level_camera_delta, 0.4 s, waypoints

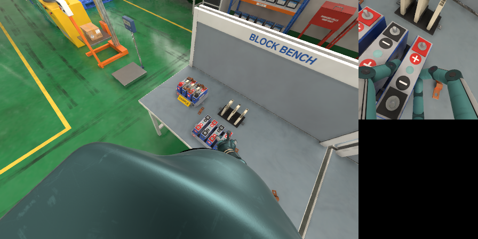R 300 728 245, 38 74 56, 75 10 -65, 28, tips 0 -44 152, 9 5 144, -10 6 144. Base. Camera 822, 0 87 49, 100 0 0

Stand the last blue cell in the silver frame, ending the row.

R500502499500500501505t500497500i503502500m497502500
